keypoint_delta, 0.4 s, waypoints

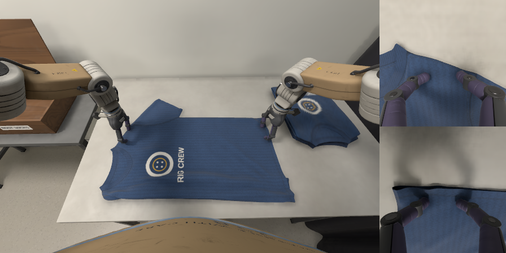R 332 587 394, 0 100 1, 1 1 -100, 45, tips 0 -31 146, 0 30 146. L -277 588 378, 0 100 0, -1 0 100, 45, tips 0 31 146, 0 -30 146. Base. Head 0 54. Camera 604, 0 81 58, 100 0 0

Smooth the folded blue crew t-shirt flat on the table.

R500502500501501492500501509t500505500i500496500 L500503500500501491500501508t500495500i500504500 B500500500
